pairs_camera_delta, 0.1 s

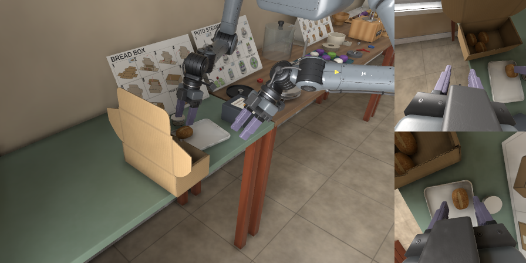R -50 -51 1222, -22 88 41, -60 -46 66, 61. L 131 -2 992, -60 78 20, -41 -51 76, 43. Camera 1520, 1 -83 -56

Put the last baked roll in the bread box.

R: position x=+0 y=+14 z=+9 rotation rx=+0.0 ry=-0.4 rz=-0.3 grip=-3 | L: position x=+0 y=+0 z=+0
